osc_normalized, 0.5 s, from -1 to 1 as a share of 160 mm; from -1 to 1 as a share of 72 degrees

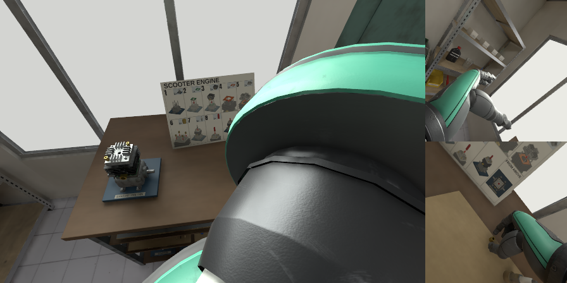R 108 -677 32, 1 -1 -100, 91 -42 1, 10, tips 15 28 124, 15 65 125, 6 43 74, -10 40 66, -21 39 60. L 402 387 520, 63 -77 -9, -78 -61 -14, 96, tips 15 12 123, 21 -106 124, 4 -106 125, -13 -107 122, -28 -104 102. Base. Head -54 48. Camera 47 -64 643, 39 -55 -74, -81 -58 0

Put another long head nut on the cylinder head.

[0.000, 0.000, -0.067, 0.000, 0.000, 0.000, 0.77, 0.000, 0.000, 0.000, 0.000, 0.000, 0.000, 0.000, 0.000, 0.000, 0.000, 0.000, 0.000, 0.000, 0.000, 0.000, 0.000, 0.000, 0.000, 0.000, 0.000, 0.000, -1.00, 0.000, 0.000, 0.000, 0.000, 0.000, 0.000, 0.000, 0.000, 0.000, 0.000, 0.000, 0.000, 0.000, 0.000, 0.000, 0.000, 0.000, 0.000, 0.000, 0.000]
